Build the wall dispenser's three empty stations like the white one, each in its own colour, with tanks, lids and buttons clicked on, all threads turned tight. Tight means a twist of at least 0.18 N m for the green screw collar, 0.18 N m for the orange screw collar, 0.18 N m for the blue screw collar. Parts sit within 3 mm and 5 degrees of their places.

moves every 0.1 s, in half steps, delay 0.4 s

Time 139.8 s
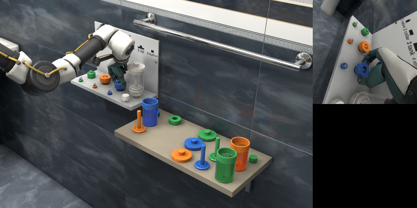C527 R470666617524597511455501590040t515520624i524575625m506575625r490540565l479539558e417627537

R499496506499612498500r500500497l500500498
R501496504499618498500
R501496504499622498500t501509499i500495499m500495499
R502496503497622500500t500502500i500499500m500499500r500500501l500500501
R501494502496608498500t500499500i500502500m500502500
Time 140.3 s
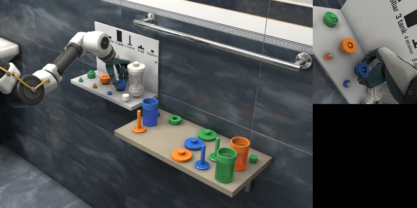C527 R470666617522597489542500591039t514520624i524574625m506574625r490540560l479540555e403639539

R498494501496568498500t500497500i500504500m500504500
R497494500499528498500t500496500i500505500m500505500
hold
Rr500500502l500500502
R497496500500498500500t501499500r500501503l500499503
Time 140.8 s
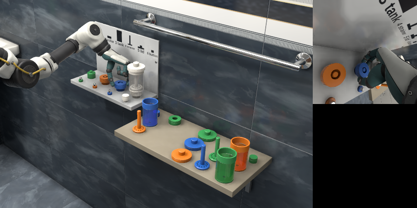C527 R471666618504597475599500517042t514518624i524575625m506575625r491540560l479540554e394634563

R496498501498466501500t501499500r500500504l500499504
R493498498498422501500i499501500
R492496493500388500500
R494494492502378499500r499500502l501500501
R494494495502380499500
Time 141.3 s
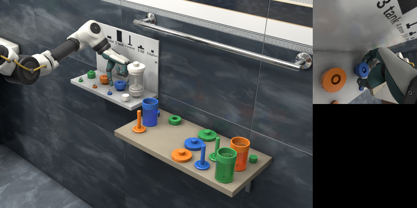C527 R470666618503597475599500512050t514514624i524579625m506580625r491540562l478539556e394632566

R494496495502384499500
R495496496501388502500
R496496495501390502500
R498496494501392502500t500505500i500495500m500495500
R501496494501394502500
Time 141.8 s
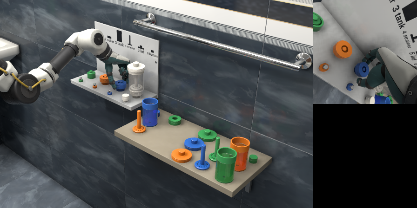C527 R470666617521596484558501582051t515514624i523580625m506580625r490540565l479539559e398640545

R501494494501398502500t500505500
R499492498502428503500t500504500i500496500m500496500
Ri500498500m500499500
R496494498500522500500t500508498i500496499m500497499r500500498l500501498
R494496499500568500500t501514497i500495499m500495498r500500497l501500497
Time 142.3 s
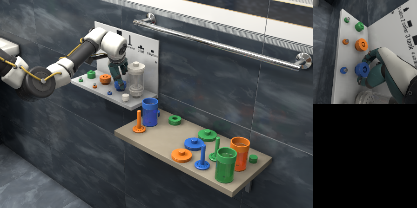C527 R470667617525596509461502592043t515518624i523576625m506576625r490540566l479539559e414631535

R494496502500594500500i500494499
R494494505502604499500t502513498i499492499m500493499r500500497l501500497
R495494506502608499500r500500497
R496494505502610499500l500500498
R498496507500614500500t503513498m500493498r500501497l500500498
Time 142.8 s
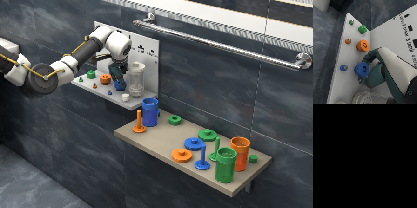C527 R470667617524597510458501591039t514520624i524575625m506574625r490540564l479539558e416629535

R499496506499616498500
R499496506499620498500t502511498i499494499m500495498r500500498l500500498
R501496504499622498500t500504500i500498500m500498500r500499500l501500500
R501494504499618498500t499499500i500501500m500501500r500499502l500500501
R500494503498582497500t500497500i500503500m500503500r500500502
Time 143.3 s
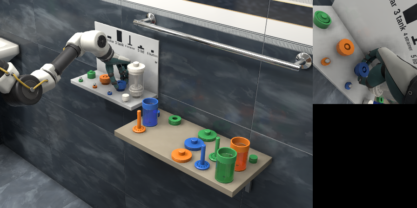C527 R470667617521597486555500584039t514520624i524574625m506573625r490540560l479539554e401640541

R497494500498532497500t500496500i500505500m500505500
R496496498499468498500t501495500i500505500m500506500r500500502l500500502
R494496495498416501500t501497500i500503500m500504500r500501503
R492496493500386500500r500501503
R494494495500378500500r500501503l501500502
